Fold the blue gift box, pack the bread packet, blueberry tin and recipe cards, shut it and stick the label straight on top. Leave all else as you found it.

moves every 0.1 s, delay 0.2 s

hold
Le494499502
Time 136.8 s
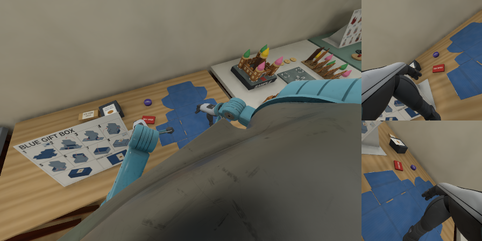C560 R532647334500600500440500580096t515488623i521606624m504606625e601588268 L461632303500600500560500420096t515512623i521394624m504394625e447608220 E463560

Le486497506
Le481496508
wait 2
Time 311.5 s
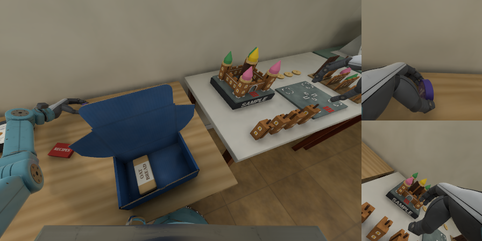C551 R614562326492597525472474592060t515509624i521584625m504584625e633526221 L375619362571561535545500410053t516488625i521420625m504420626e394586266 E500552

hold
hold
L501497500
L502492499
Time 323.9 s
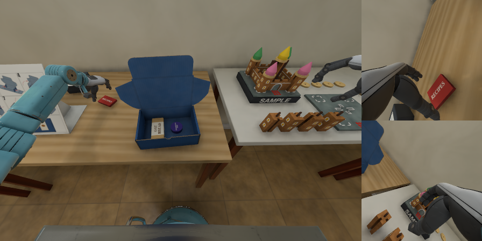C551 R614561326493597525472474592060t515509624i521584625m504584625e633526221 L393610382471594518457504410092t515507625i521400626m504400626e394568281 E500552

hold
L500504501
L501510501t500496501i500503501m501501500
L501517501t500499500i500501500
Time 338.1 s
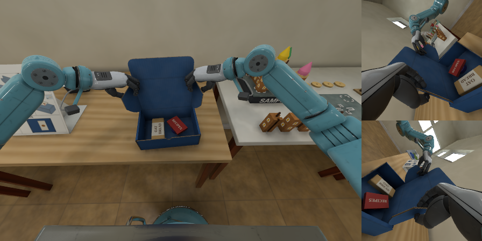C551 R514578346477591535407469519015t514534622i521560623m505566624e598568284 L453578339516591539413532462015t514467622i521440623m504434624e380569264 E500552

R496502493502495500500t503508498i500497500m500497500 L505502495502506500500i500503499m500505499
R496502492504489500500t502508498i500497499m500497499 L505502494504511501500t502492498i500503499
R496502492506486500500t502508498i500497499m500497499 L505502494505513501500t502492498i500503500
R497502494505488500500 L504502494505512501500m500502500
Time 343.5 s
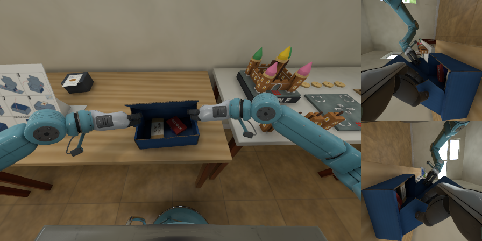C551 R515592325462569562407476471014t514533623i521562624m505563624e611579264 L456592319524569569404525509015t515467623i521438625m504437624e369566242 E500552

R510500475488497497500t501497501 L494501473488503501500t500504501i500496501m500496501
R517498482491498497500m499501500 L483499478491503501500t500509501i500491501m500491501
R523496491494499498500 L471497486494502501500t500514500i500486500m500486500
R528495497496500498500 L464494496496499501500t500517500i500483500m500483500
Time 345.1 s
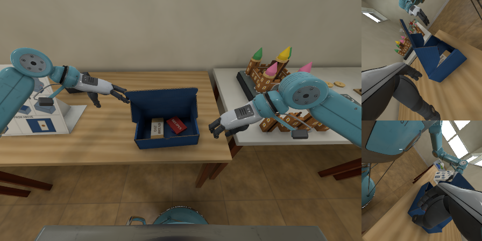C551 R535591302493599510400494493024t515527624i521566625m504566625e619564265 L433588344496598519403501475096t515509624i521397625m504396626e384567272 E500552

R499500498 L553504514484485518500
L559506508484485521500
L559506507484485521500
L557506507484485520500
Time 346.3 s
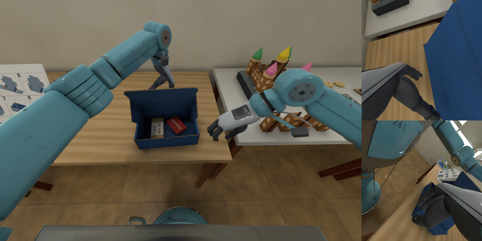C551 R534591301496600507400497493024t515527624i521566625m504566625e618565267 L476591352450578462437437454096t515509624i521397625m504396626e445546302 E500552

L500505497502502500500
L501510494503503500500
L502514491503504499500
L502514490504504498500
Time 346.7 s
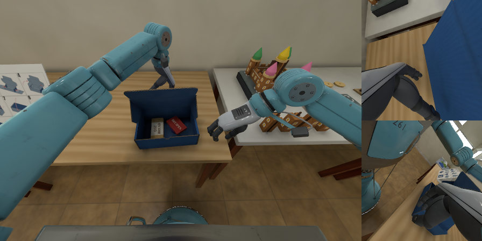C551 R534591301496600507400496493024t515527624i521566625m504566625e618564267 L476592351449578464437438454096t515509624i521397625m504396626e444547302 E500552

L502511492504502498500
L501508494504499498500
L500506495504496498500
L499506494505495498500
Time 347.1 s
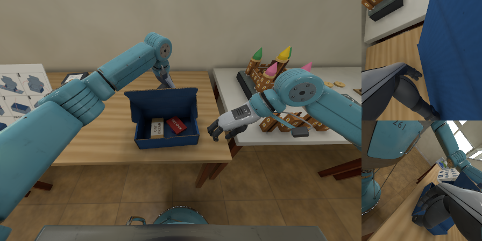C551 R534591301496600507400496493024t515527624i521566625m504566625e618564267 L477598348450582471434442452096t515510624i521397625m504396626e436554301 E500552

L498507494505494498500
L498507494505493497500
L499507495506494496500t501498501
L499507495506495495500
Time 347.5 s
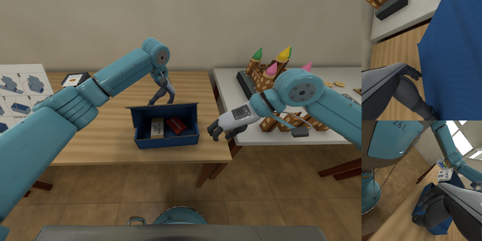C551 R534591301496600507400496493024t515527624i521566625m504566625e618564267 L477600346455585473436448443096t514511623i521397625m504396626e430558300 E500552

L499506496506496493500t502497501
L499506496506496492500t503496501
L499506497507497492500
R499500500 L499506497507498492500t502492503i500503501m500501500
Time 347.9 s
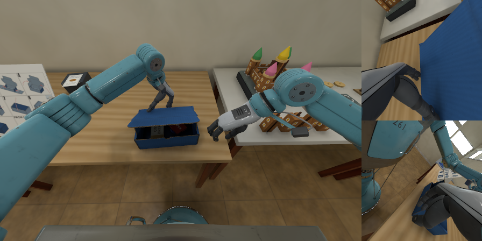C551 R534591301496600507400496493024t515527624i521566625m504566625e618565267 L477602344464591478436459435096t514512623i521397625m504396626e423563298 E500552

R493500499 L499506497508499492500t501487504i500507502m500504500
R485500498 L499507498508500492500t501489503i500505501m500503500
R473500496499500499500 L500508498507501492500t501492503i500503501m500501500
R464500494 L500507498507501492500t501495501i500501500
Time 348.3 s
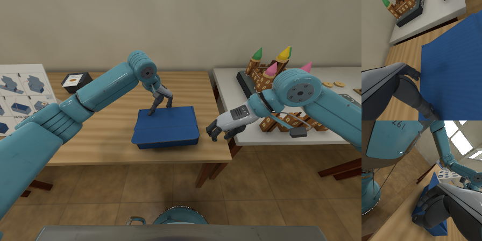C551 R532591300496600507400496493024t515527624i521566625m504566625e617565268 L477603344472595486434471431096t514510624i521399626m504399626e417566295 E500552

R459500494499500499500 L500506499506501494500t501496501i501500500
R459500494499500499500 L500505499504501496500t501496501i501500500m500499500
R458500494499501499500 Lt500496501
R458500494 L500504499
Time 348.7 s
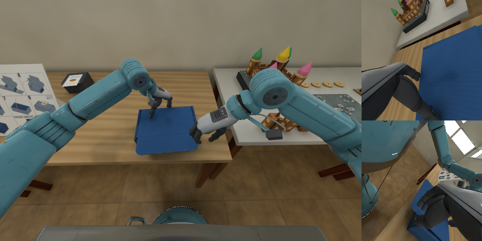C551 R515591298498600505400498493024t515527624i521566625m504566625e604569280 L477605344481598495432483429096t515511623i520400626m504399626e411571291 E500552

R459501494499500499500 L500504499500501499500t500496501
R461500494499500499500 Li501499499
R469500495
R479500496 Lt500497501m500499499
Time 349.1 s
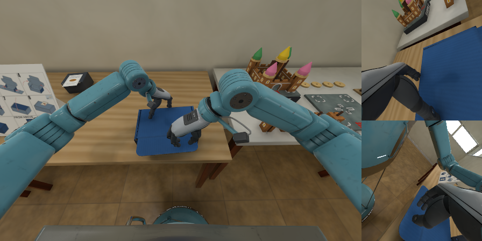C551 R500591296500600504400500493024t515527624i521566625m504566625e592570287 L477605344482598495431484429096t515511623i520400626m504398626e411571290 E500552

R490500499
hold
R500500500 L500503499
hold
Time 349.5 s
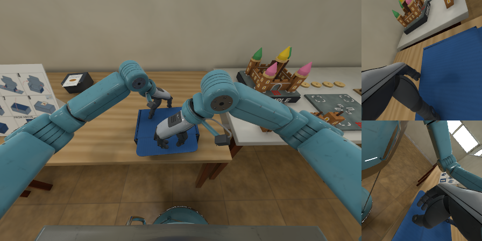C551 R492591294500600504400500494024t515527624i521566625m504566625e582570291 L477605344483598495431485429096t515512623i520400626m504397625e411571290 E500552

hold
R500504500
R500510499
R500516498 L500504498500502500500
R500520497 L500504498501502500500
R500522497 L500504498501502499500
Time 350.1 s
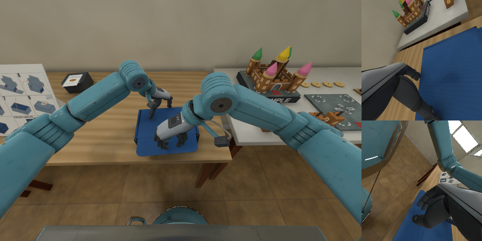C551 R493594294500600504400500494024t515527624i521566625m504566625e583573290 L477605344483598495431485429096t515512623i520400626m504397625e411571290 E500552

R500520498e504507495 L500504498
R500517498501500500500 L500504498500503500500e496499499
R500515498502500500500 L500504499500503500500
R500514499502500500500
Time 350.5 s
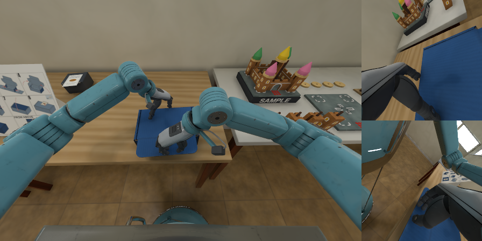C551 R493602293500600504400500494024t515527624i521566625m504566625e584576287 L478605343483599497430486430096t515512623i520400626m504397625e410571290 E500552

R500515499502500500500 L500504498500502500500
R501516501502500500500m501501501
R501517501502500499500m501502502 L500504499500502500500
R501518502502500499500
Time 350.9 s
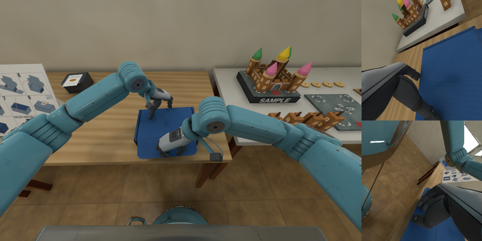C551 R492607293498600508400499494023t515527624i521566625m504565624e585579285 L478605343483599497429486431096t516512623i519400626m504397625e409571290 E500552

R500518502503500499500m500503503 L501503498500503500500
R500520503m500504503 L501503498499503501500
R500521503502501500500m500505503 L501503498499503501500
R501520503502501500500 L501503498498503501500
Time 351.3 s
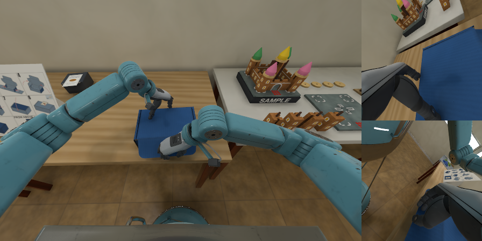C551 R492612293499599511400500494023t515527624i521566625m505564624e586581284 L478605343483598498428486432096t516512623i519400626m504397625e410570290 E500552

R501517504m499506502 L501502498497502502500
R500506505 L501501499496502504500
R500496505 L501500499495501506500i503498500
R500489505 L500499499494501507500
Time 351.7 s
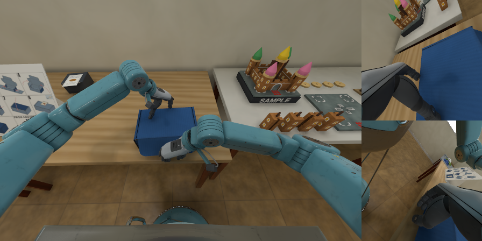C551 R492620294499599513400500494024t515527624i521566625m505568626e586584281 L478605343480598495428482433096t515510624i518400626m504397625e411569291 E500552

R500485506501500500500m499501500 L500499500494501507500t500501500i503497499
R499482507m499500500 L501499500494501507500
R499482508m498499500 L501498500494502507500i503498500
R499481508501501500500m498498499 L500498500494502507500i504499500
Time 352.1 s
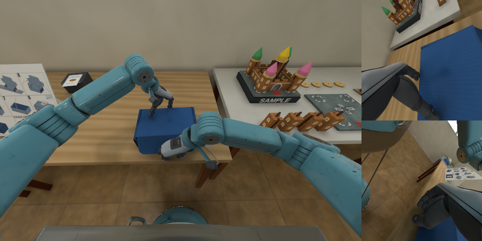C551 R492616295499599514400500493025t515527624i521566625m505570626e586581283 L478604343472595489430472435096t515509624i519397625m504397625e416566295 E500552

R499482508 L500499501494502507500i504499500
R499482508502501500500m499498499 L501499501494503506500
R500482509m500498500 L501499501494503506500
R500483509502501500500 L500499500495503506500i502502501
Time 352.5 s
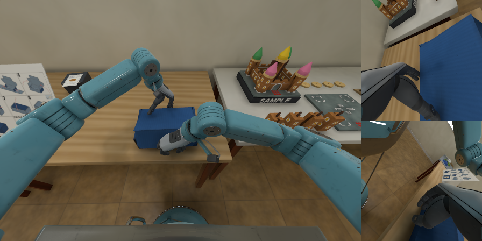C551 R492609298499599515400500493025t515527624i521566625m503568626e585578286 L477602343463591482432461438096t515510624i521394624m504397625e422563297 E500552

R500485510502501500500 L500499500496503505500i502503501
R500489510502501500500m500498499 L500499500497503504500i502504501
R499493511503501501500m500497499 L500500500498502503500
R499497511503500501500 L500500500498502502500i502505502
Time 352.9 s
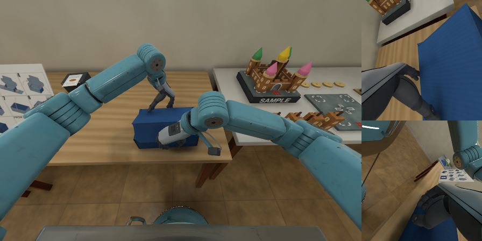C551 R492602301499599517400500494024t515527624i521566625m504568626e584575288 L477601344457588478433453443096t515510624i522394624m504397625e426560299 E500552

R499499511504500500500 Li501506502
R500501511504501500500m500498499
R500503511504501500500 L500500499499501501500i501507502
R500503510503501500500
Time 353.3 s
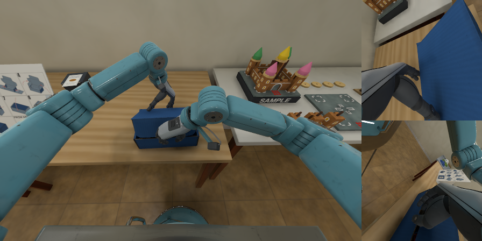C551 R491601304498598521400500493024t515527624i521566625m504566625e584574289 L477601344455587478433451444096t515510624i522394624m504397625e427560299 E500552

R500502507502500500500 Li501506502
hold
R500500502501501500500m499500500 Li500505502
hold
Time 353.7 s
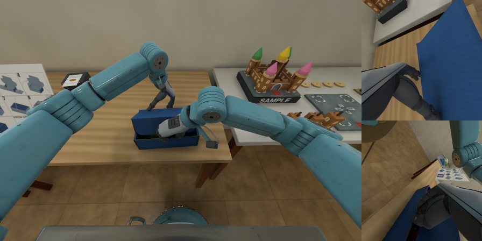C551 R491602307498597525400500493023t515527624i521566625m504565625e584574289 L477601344454586478433450444096t515510624i522396625m504397625e427559299 E500552

hold
hold
hold
R500499501501500500500 L500501498500500499500i501501500
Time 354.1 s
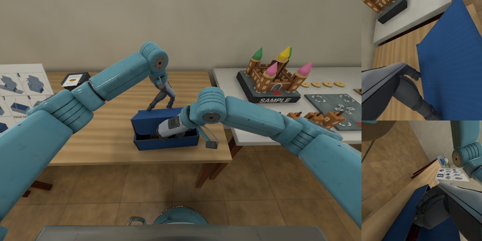C551 R491602307499597526400500494024t515527624i521566625m504566625e584574289 L477601344454586478433450444096t515510624i521400626m504397625e427559299 E500552

R500499500502500500500m500500501 L500501497501500498500i501500500
R500500498504501500500 L500502496503499496500
R499501496505501501500 L500503495504498494500i501498499
R499501496505501501500 L499504495504498494500
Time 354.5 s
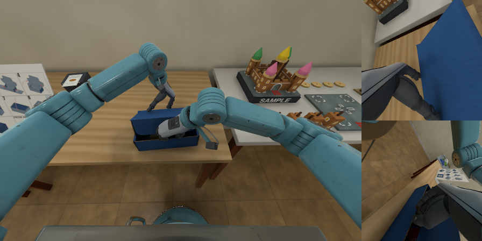C551 R491602307499596529400500494024t515527624i521566625m504566626e584574288 L477601343457588479433454442096t515510624i521401626m504397625e425561298 E500552

R500500496505501501500 L499504495504498494500i502497499
R500499497504501500500 L499506496504498494500t503498501i502495498
R500499497m500500499 L498507497504497493500t504496502i502494498
R500497497 L498507497504497493500t506495502i501493497
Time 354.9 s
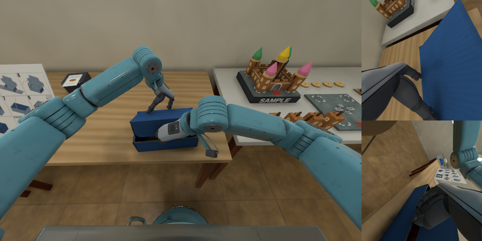C551 R491603305498594535400500495024t515527624i521566625m504567626e584576287 L477602342465592483431463438096t511513622i521402626m504397625e420564297 E500552

R501495496501500500500 L498507498505498493500t506493502
R502492494 L499506499505498494500t505494502i501493497
R504490492500501500500 L499506499505498494500t504493502
R508488491498503502500 L499505500505498495500t504493502i500494497
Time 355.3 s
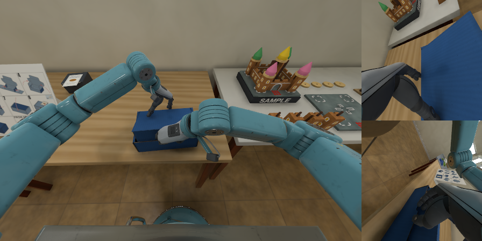C551 R491601303498593536400500495024t515527624i521566625m504566625e585576288 L477604342473595488431472433096t515512623i522399626m504397625e415567294 E500552

R514487492497505503500 L499505500505498495500i499497499
R520486494496509504500 L500504500504499495500t502492502i499499499
R524486496495512506500 L500504501504499495500
R526486498494513507500 L500504501504500496500
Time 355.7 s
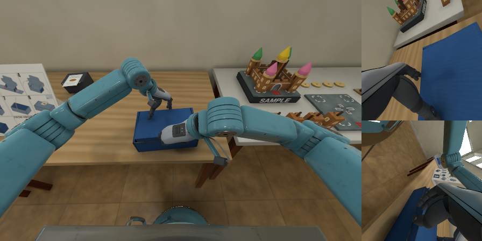C551 R496596300497594533400496502024t515527624i521566625m504566625e589575286 L477605342480598493431481430096t516511623i521397625m504397625e411570291 E500552

R525487501493513507500 L501505501504500496500t501491502i500498499
R520490505494512506500 L501505501503500497500
R513493507495509504500 L500503501502500497500t501491502
R507496505498505502500 L500503501
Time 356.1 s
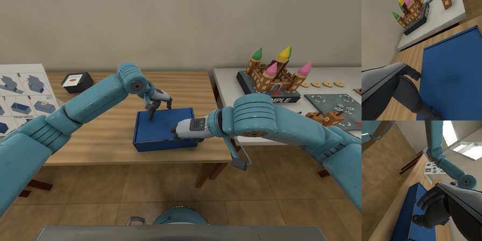C551 R506591300493596525403487521024t515527624i521566625m504566625e600574280 L477606342484599497431487429096t516511623i521401626m504397625e408572289 E500552

L500504501501500499500t501490502
R501500501 Lt500491502
L501504501t500492502
Lt499494501
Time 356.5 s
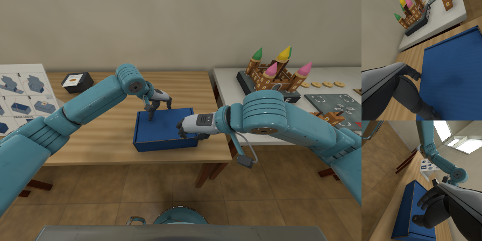C551 R508589301492597524404486526024t515527624i521566625m504566625e601574279 L477606342485599498430488429096t516511623i521401626m504397625e408572289 E500552

hold
hold
R501500506497501502500t500496500i500504500m500504500 L500500501t500496501i500493498m500496501
R503498512495503503500 L500497502501499499500t500496500
R506497521492505506500i500504500 L500489503500498500500m500497500
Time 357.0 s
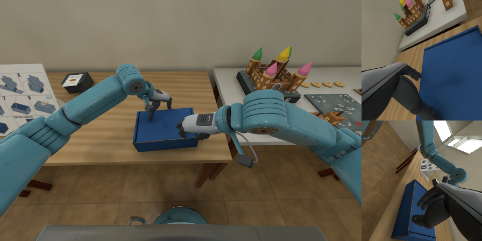C551 R508589301492597524404486526024t515527624i521566625m504567625e602573279 L477606342485599498431488429096t516511623i521401626m504397625e408572289 E500552

R508495528489507509500 L500479502499497500500t499498500
R510495536486510512500 L495468500500496500500t499502501
R512494541485511514500 L488462498500495499500t500504500e491480504
R513493543486511516500 L477456495501494498500
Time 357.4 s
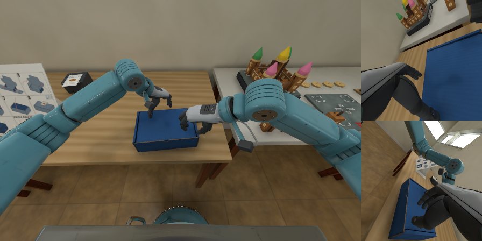C551 R510588310484598512409480536032t515524624i521570625m504570625e604573277 L477599343485599497433488427096t515508623i521394624m504393625e408568290 E500552

R513493543487512517500 L468453491503492496500
R513494543488512518500 L459452487506491493500t500501500
R513495543489512519500 L452452485507490492500t500501500
R513495542490512519500 L449453484508489492500
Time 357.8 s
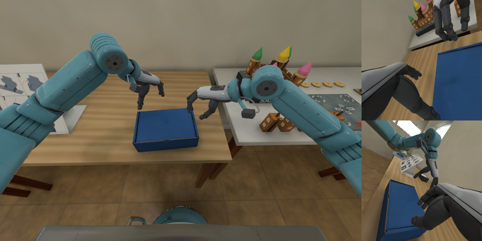C551 R515585327462592496422470555032t515523624i521570625m504570625e605575275 L467581340490599499440493420096t515511623i521394624m504393625e397561287 E500552

R513495541491511519500 L449453484508488492500
R512496536493510518500 L449453483508488493500
R510497531495509515500 L450454483508489493500
R507498522496507511500 L455458485508490494500
